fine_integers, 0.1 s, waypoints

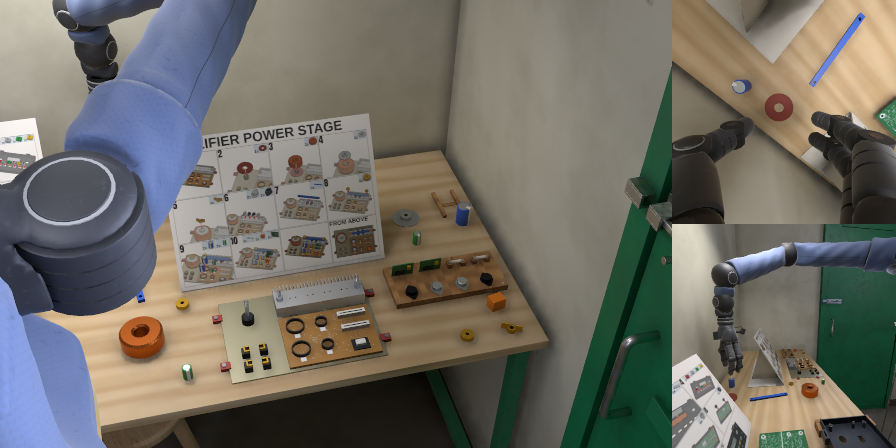R 862 -264 160, -2 0 -100, -58 81 1, 74, tips 0 -51 177, 15 45 178, -15 45 178. Base. Camera -593 -311 1180, 73 -21 -65, -28 -96 -1
86198,-26421,16046,9536,-29755,-46,7392,0,-5111,17675,1517,4531,17801,-1517,4532,17801,0,0,0

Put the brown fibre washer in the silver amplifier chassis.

87748,-26408,8164,9437,-29977,69,6977,0,-4739,17676,1517,4307,17800,-1517,4308,17799,25,60,-4
